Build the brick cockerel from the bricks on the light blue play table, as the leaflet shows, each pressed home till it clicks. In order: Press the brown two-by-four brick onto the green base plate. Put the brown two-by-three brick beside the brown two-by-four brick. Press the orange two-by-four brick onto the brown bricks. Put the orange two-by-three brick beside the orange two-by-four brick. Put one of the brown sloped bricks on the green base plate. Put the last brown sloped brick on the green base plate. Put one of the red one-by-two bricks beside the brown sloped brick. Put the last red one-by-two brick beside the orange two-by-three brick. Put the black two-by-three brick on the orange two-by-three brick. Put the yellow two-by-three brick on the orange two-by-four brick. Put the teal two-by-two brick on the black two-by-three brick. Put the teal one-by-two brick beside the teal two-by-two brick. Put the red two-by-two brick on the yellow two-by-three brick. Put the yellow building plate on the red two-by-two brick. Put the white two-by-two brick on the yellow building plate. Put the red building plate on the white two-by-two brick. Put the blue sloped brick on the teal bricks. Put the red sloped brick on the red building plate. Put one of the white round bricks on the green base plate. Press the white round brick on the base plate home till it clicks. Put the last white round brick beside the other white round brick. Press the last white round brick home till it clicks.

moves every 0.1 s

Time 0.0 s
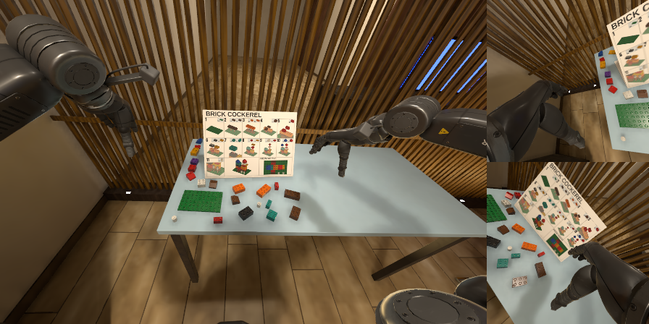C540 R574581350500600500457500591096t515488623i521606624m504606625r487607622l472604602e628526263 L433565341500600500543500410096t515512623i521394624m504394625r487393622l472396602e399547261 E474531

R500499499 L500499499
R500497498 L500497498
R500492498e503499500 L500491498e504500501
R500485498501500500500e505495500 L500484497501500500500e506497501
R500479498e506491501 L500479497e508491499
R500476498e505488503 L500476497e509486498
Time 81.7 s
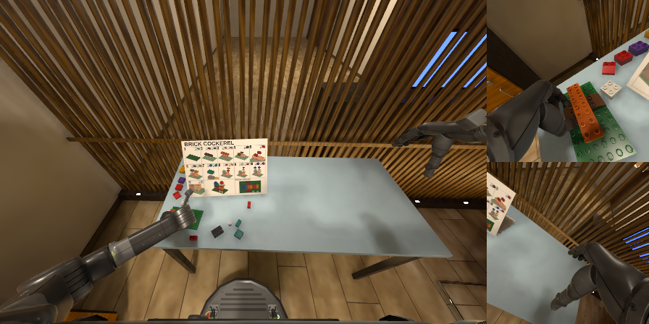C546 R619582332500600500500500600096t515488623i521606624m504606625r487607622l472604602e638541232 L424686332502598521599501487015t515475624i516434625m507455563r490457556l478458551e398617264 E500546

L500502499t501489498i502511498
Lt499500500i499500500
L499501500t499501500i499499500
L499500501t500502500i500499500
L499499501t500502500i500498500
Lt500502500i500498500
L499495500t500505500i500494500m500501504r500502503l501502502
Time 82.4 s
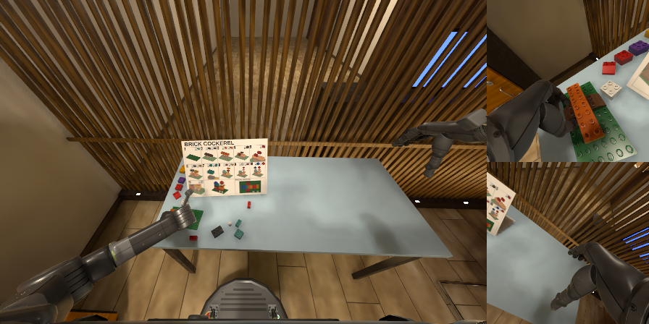C546 R619582332500600500500500600096t515488623i521606624m504606625r487607622l472604602e638541232 L424686332502598521599501487020t514478624i515431626m507455563r490457556l478458551e398617263 E500546

L499488500t500504500m500501506r500503504l500501503e494494502
L501479501500501499500t500502500m500500506r500502506l500502506
L503470502500503500500m500500506l500500504
L510467503499506500500m500500505
L519468504498511500500m500501504r500500502l501500502
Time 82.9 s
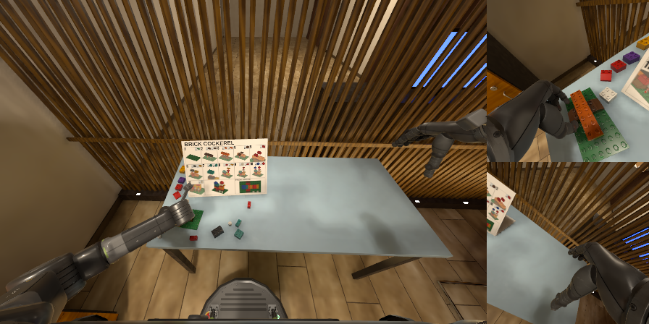C546 R619582332500600500500500600096t515488623i521606624m504606625r487607622l472604602e638541232 L426677333503598521599501485026t514481624i515425626m507456571r490460562l478460557e395614265 E500546

L532474508497517500500r500500502
L544479512497524501500r500500502e509496521
L553484516497530502500r500500502l500500501e515497526
L559490518496533502500e520498527
L561495519496534502500l500501501e524500527
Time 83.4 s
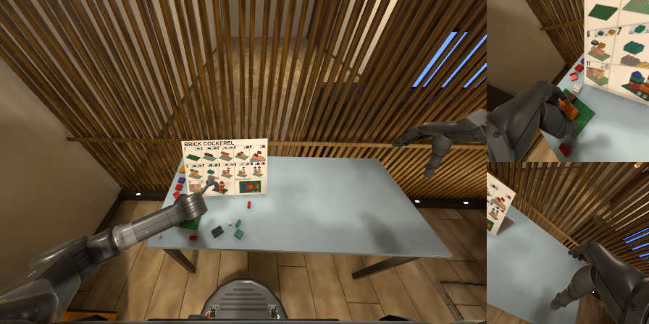C546 R619582332500600500500500600096t515488623i521606624m504606625r487607622l472604602e638541232 L449665339508599512583501444025t514481624i515425626m507457574r490460566l478460559e400612275 E500546

L562499519497534502500e527499527
L562503519497535503500e529499527
L562506518498534503500e531497526
L562509517498534504500e533497525
L561510517499534504500e535495523
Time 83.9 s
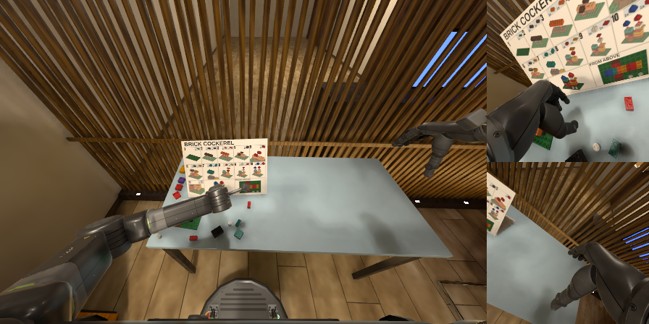C546 R619582332500600500500500600096t515488623i521606624m504606625r487607622l472604602e638541232 L481667348506600502536500407025t514481624i515425626m507457574r490460566l478461560e416611289 E500546

L558513517499532503500e536495521
L551514515500528503500e534495517
L542516512500523502500
L529515508501516501500
L516512504501509500500
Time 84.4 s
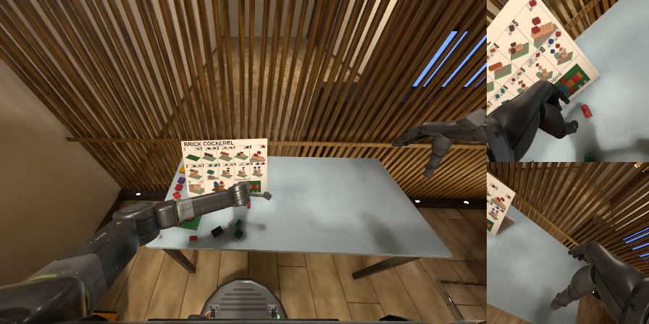C546 R618582331500600500500500600096t515488623i521606624m504606625r487607622l472604602e637541232 L505675354501600500491500400025t514481624i515425626m507457574r490460566l478461560e432609296 E500546

L506506501500504500500
hold
hold
hold
hold
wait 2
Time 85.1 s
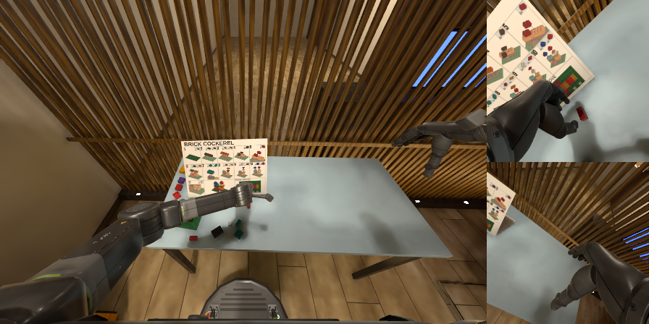C546 R618582332500600500500500600096t515488623i521606624m504606625r487607622l472604602e637541232 L507676355500600500488500401025t514481624i515425626m507457574r490460566l478461560e433610296 E500546

L503510500
L507520500500501500500
L507526499
L503523500t501498501i500504500
L500516499t501496501i500506500
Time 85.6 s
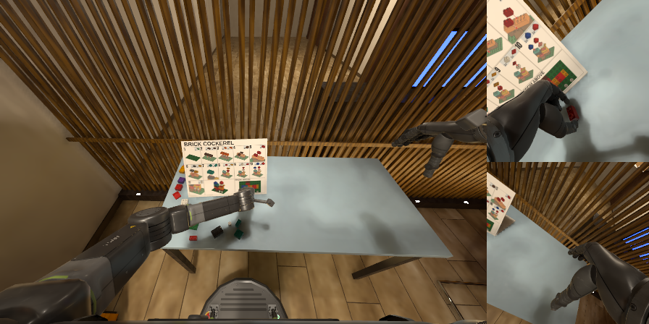C546 R618582332500600500500500600096t515488623i521606624m504606625r487607622l472604602e637541232 L509686355500600500487500401023t515480625i515427626m507457574r490460566l478461560e439613294 E500546

L499507500t500495500i500506500
Lt500494500i500505500
Lt500498499i500503499
Lt501489498i502512497m500500499r500500499l501500499
Lt502478493i503523492m500500497r500500497l501500497
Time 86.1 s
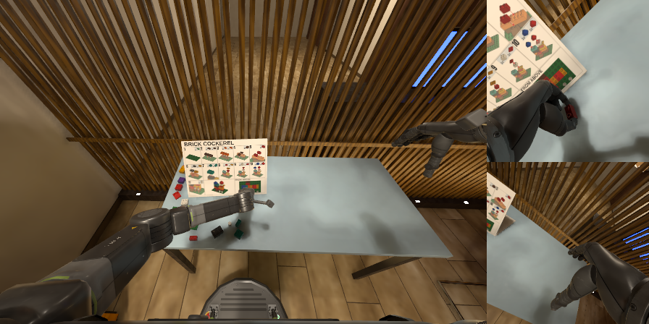C546 R618582331500600500500500600096t515488623i521606624m504606625r487607622l472604602e637541232 L509688355500600500487500401015t515475624i516433625m507457573r490460565l479461559e440613294 E500546

Lt503468488i505531487
Lt503469489i505529488m500500497r500500497l501500497
Lt502471490m500500497r500500497
L499499499t503473491i505527490m500500497l501499498
Lt502477493i504523492m500500497r500500497l500500498
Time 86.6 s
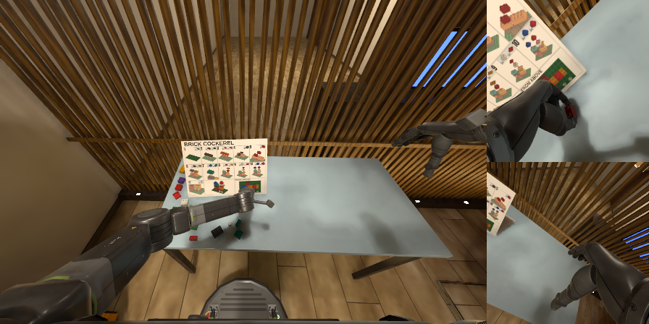C546 R618582332500600500500500600096t515488623i521606624m504606625r487607622l472604602e637541232 L509688355500600500487500401014t515474624i517434625m507457568r490460561l480461555e440613294 E500546

Lt502481495i503519494m500500497l500500498
Lt502483496i500517495m500500497r500499497l500500498
Lt502484496i501516496m500500497l500499498
Lt502485496i501515496m500499498
L499495500t502487497i502513497m500499498r499499499l500499499
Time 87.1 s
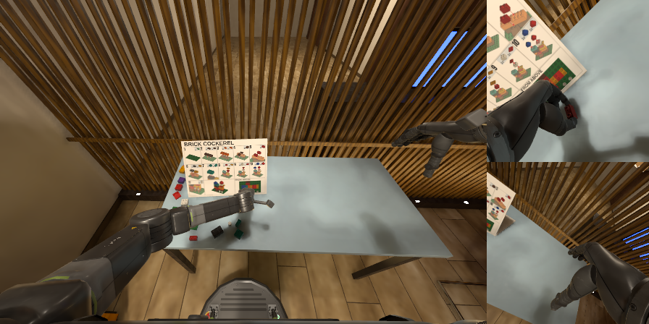C546 R618582332500600500500500600096t515488623i521606624m504606625r487607622l472604602e637541232 L509688355500600500487500401015t515474624i515433626m507456564r490459557l479460552e439613294 E500546

L498487499500499500500t501490498i501511497m500499499l500499499e496494505
L492482499501496500500t501491498i502510497m500499499r500499499
L482484498501490501500t500492498i501509498r500499499l500499499
L468488497502483502500i501508498r500499499
L456489496502476503500t501487497i502512497
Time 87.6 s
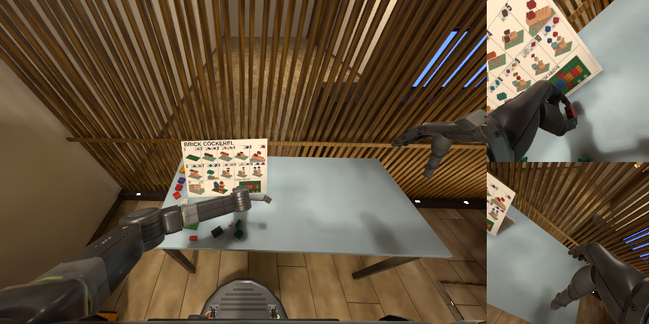C546 R618582331500600500500500600096t515488623i521606624m504606625r487607622l472604602e637541232 L502681354499600501500501400016t515475624i515433625m507455563r490458556l478458551e434612294 E500546

L446490495502470504500t501484496i502515496r500499500e480504492
L439490494502466505500t502483496i503516495e481503492
L433491494502463506500t501483496i502517495e482503492
L432492494502462506500e485502492
L432493495501463506500
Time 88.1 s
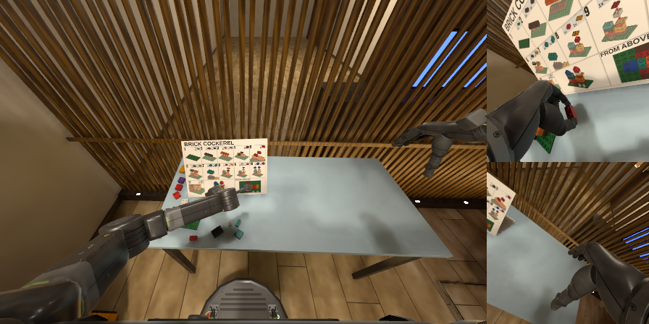C546 R618582332500600500500500600096t515488623i521606624m504606625r487607622l472604602e637541232 L472676352490599502555507417015t515475624i515434625m507455563r490457556l478458551e424614289 E500546

L432493495500463507500
L432496495499463507500t501485496i502515496
L436497495498464506500i502514496e494498500
L442499496497468505500t501486496e495496502
L451500497498473504500t501486497e497496503
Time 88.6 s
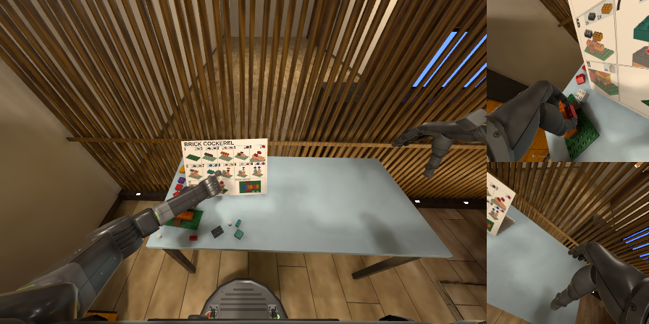C546 R619582332500600500500500600096t515488623i521606624m504606625r487607622l472604602e638541232 L437675349481598490594515468016t515475624i515434625m507455563r490457556l478458551e419614288 E500546

L466503498498481503500
L478507499499489502500t501484496i502515496
L489508499499494501500
L495505499500498501500t501485496
hold
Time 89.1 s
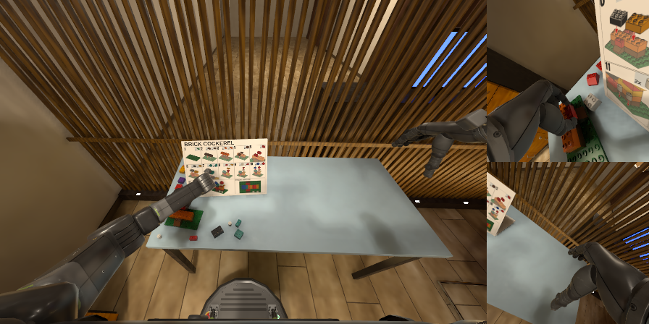C546 R619582332500600500500500600096t515488623i521606624m504606625r487607622l472604602e638541232 L429677348481597485597517483015t515475624i515433625m507455563r490457556l478458551e420614288 E500546

Lt501486497i502514497
Lt501487497
Li502513496
Lt501490498i502511497
Lt501492499i502508498
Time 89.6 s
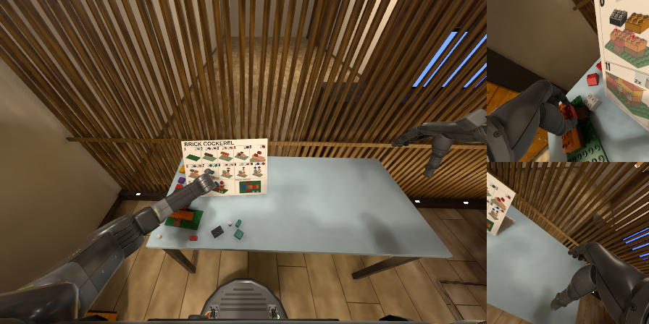C546 R619582332500600500500500600096t515488623i521606624m504606625r487607622l472604602e638541232 L429677348480597486597517482016t515475624i515433626m507455562r490457556l478458551e420614288 E500546

Lt501491498i502509498m500500501
Lt500489498i501510498
hold
L499500499t501490498
L498504498500499500500t501492498i501509498
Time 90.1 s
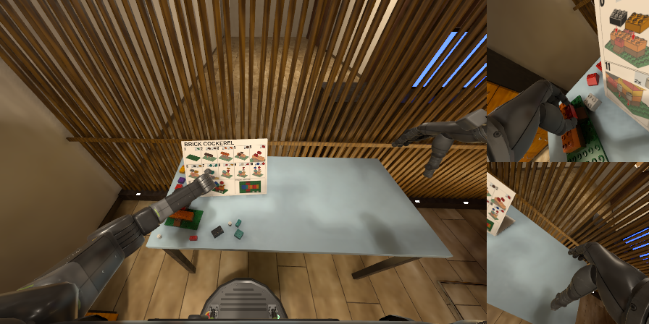C546 R619582332500600500500500600096t515488623i521606624m504606625r487607622l472604602e638541232 L429677348480597486597517482016t514475625i515433626m507455563r490457556l478458551e420614288 E500546

L498507496501498500500t501494499i501507498l500500501
L499507497t501495499i501506499m500501502r500501502l501501502
L499505498t501496499i501505499m500501503r500501503l501501503
L498503499t501493498i501507498
L497501499
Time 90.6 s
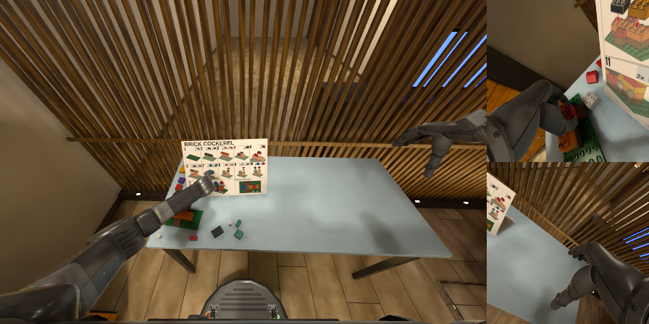C546 R619582332500600500500500600096t515488623i521606624m504606625r487607622l472604602e638541232 L428680347480597486597517484016t515475624i515433626m507456566r490458559l479459554e421615287 E500546

L496500500t500490498i501510498r500500499
L496500500t501484497i502515496m500500499l500500499
L496499499t502477493i504522492
L497499497t502478494i503522493m500499498r500499498l500499498
L498500496501500499500t501481495i502519494
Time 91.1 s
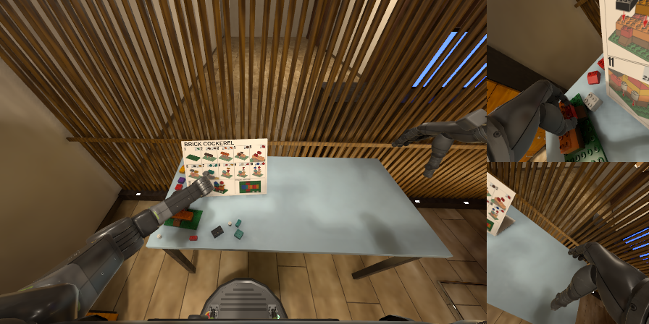C546 R619582332500600500500500600096t515488623i521606624m504606625r487607622l472604602e638541232 L427680347480597486597517484015t515475624i515434625m507455564r490457557l478459552e419615287 E500546

L498500496502500497500t501482495i502517495m500499498
L497500496504500494500t501484496i502515496r499500499
L496500496507500491500t501486497i502514497
L495500496508500488500t501488497i502512497
L495501497508500488500t501486497i502515496
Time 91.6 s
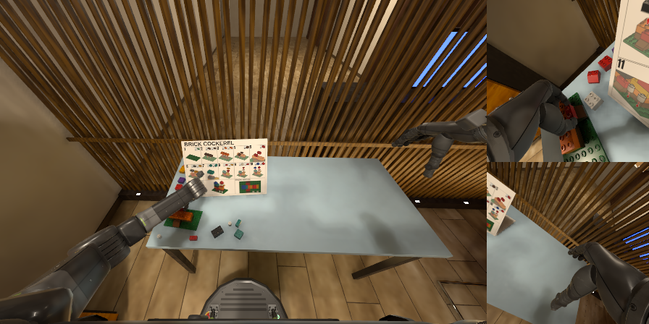C546 R619582332500600500500500600096t515488623i521606624m504606625r487607622l472604602e638541232 L426681346494600496599505485016t515475624i515433626m507455563r489457556l478458551e412615281 E500546

L496501498506500492500t502480494i504520493
L497502498504500496500t502479494i504522493
L499504499t502478493
L499505500500500499500t502474492i503525491
L499506501t502474491i503526490
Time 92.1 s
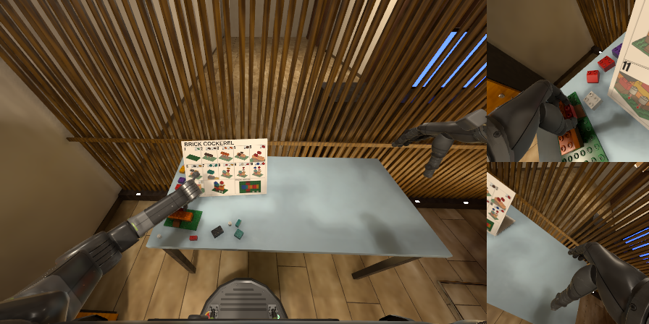C546 R619582332500600500500500600096t515488623i521606624m504606625r487607622l472604602e637541232 L426681346500600501599500486015t515474624i515434626m507455563r489457556l478458551e408616277 E500546

L499506500
Lt503475492i504524491
L499505498
Lt503474492i504525491
L499505499t503476493i504523492
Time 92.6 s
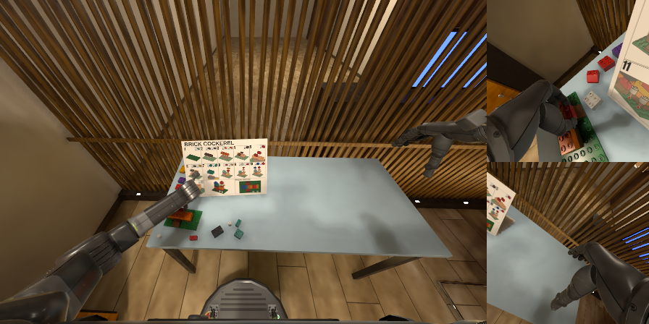C546 R619582332500600500500500600096t515488623i521606624m504606625r487607622l472604602e637541232 L425682346500600501599500486015t515475624i515434625m507455563r490457556l478458551e408616278 E500546

L499504500t503478494i504520493r500499499
L499503500t502481495i503518494
L499502500t502482495i503517495
Li502517495
Lt502481495i503518495
Lt502479494i503519494
hold
Lt501489498i501510498
L499501500t500501500i499500500
Li500499500
L499500500t500501500i500499500
L500499500t500502500i500498500
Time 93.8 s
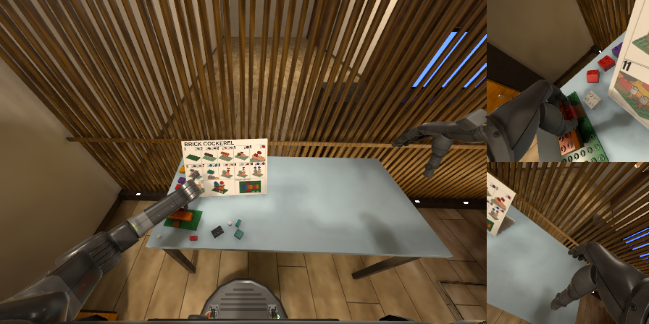C546 R619582332500600500500500600096t515488623i521606624m504606625r487607622l472604602e638541232 L426682345500600500599500486019t515477624i515432626m507455563r490457556l478458551e408616277 E500546

Lt500502500i500498500
L500494500t500505500i500494500m500501504r500502503l500501502
L499488500t500503500m500501506r500501503l501503503e494495502
L499483499500502500500m499500506r500502506l501502505e491493501
L500483497500506500500m499500506r500501504l500501503e489493499
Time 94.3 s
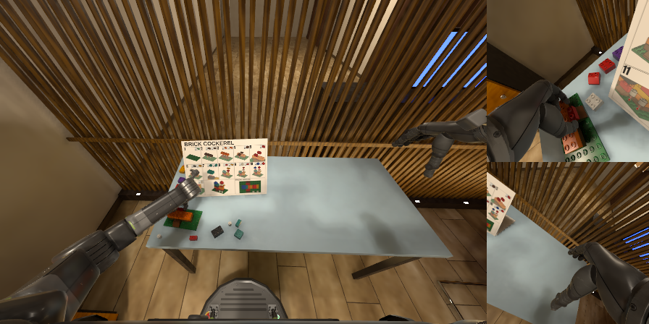C546 R619582332500600500500500600096t515488623i521606624m504606625r487607622l472604602e638541232 L426678345500600500599500485025t514481624i515426626m507456569r490458560l479461555e406614278 E500546

L502486495500513500500m500501505l500500502
L504491493500520500500r500500502l500500502
L505494490500528500500m500500502r500500502l501501502
L507496488500535500500r500500502l501500502
L508497486500539499500r500500502l501500502
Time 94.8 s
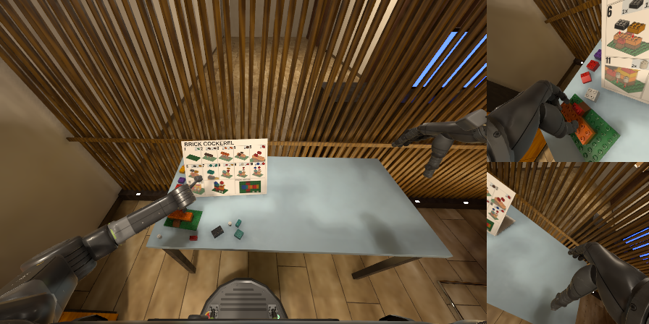C546 R619582332500600500500500600096t515488623i521606624m504606625r487607622l472604602e638541232 L428673341500600500586500448025t514481624i515425626m506456574r490459564l479462558e396610272 E500546

L509498486500541499500e467479482
L509499485500541500500e469476483
L509499485500541500500r500501501e472475484
L510499485500542499500
L509499486500542499500
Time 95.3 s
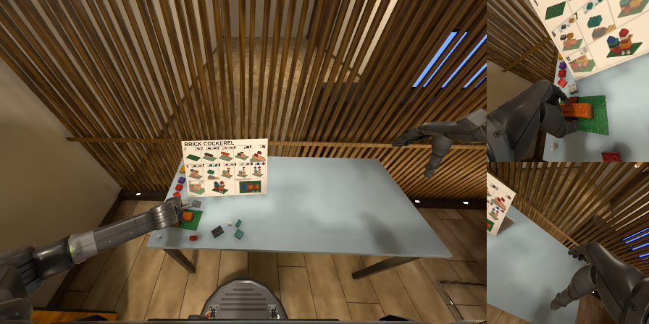C546 R619582332500600500500500600096t515488623i521606624m504606625r487607622l472604602e638541232 L434673334500600500530500405025t514481624i515425626m506456574r490460566l479461560e382599263 E500546

L509500486500542499500
L509500486500541499500
L509500487500541499500
L509501487500542500500e490474507
L508502487500540500500e494474514
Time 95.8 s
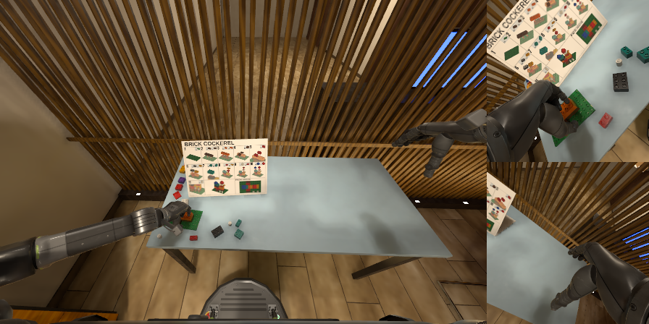C546 R619582332500600500500500600096t515488623i521606624m504606625r487607622l472604602e638541232 L438673327500600500465500406025t514481624i515425626m506456574r490460566l479461560e374587261 E500546

L508502488500538499500e498474520
L508501490500534499500e502473526
L506501493500528499500
L504501494500522500500
L502501495500518501500e506484520
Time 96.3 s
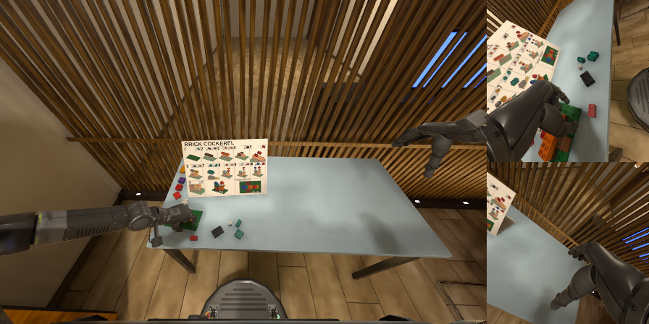C546 R619582332500600500500500600096t515488623i521606624m504606625r487607622l472604602e638541232 L442674321501600500417501444025t514481624i515425626m506456574r490460566l479461560e375575273 E500546

L503501495500518501500e504497509
L505503492500521500500e502512498
L507503490500527499500
L506505489500528499500
L505505492500524499500
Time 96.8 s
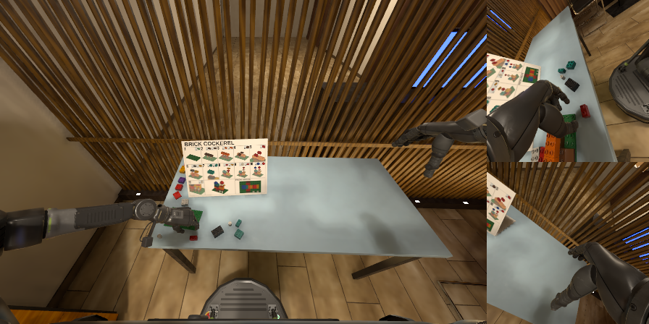C546 R619582332500600500500500600096t515488623i521606624m504606625r487607622l472604602e638541232 L445675318500600500402500480025t514481624i515425626m506456574r490460566l479461560e377579275 E500546

L504505495500516500500
L502503498
L500501500500502500500
hold
hold
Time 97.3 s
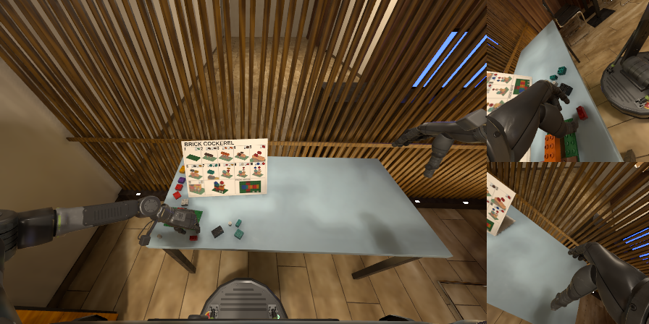C546 R619582332500600500500500600096t515488623i521606624m504606625r487607622l472604602e638541232 L446677316501600500400501495025t514481624i515425626m506456574r490460566l479461560e379581276 E500546

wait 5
L499500500
hold
hold
hold
L501509496
L503519492500501501500
L502524493
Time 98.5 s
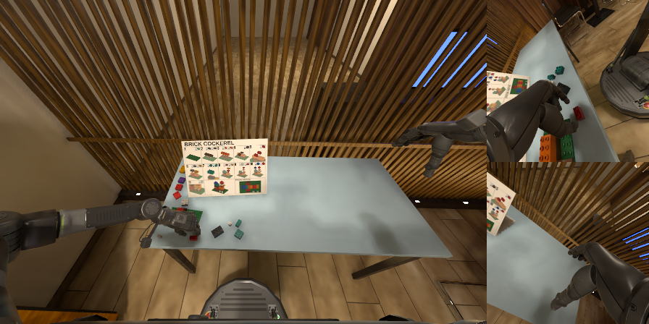C546 R619582332500600500500500600096t515488623i521606624m504606625r487607622l472604602e638541232 L447681315500600499400500495025t514481624i515425626m506456574r490460566l479461560e380583276 E500546

L501522497t500497500i500504500
L499515500t500495500i500506500
L500508500i500506500
Lt500496500i500506500
Lt500496500
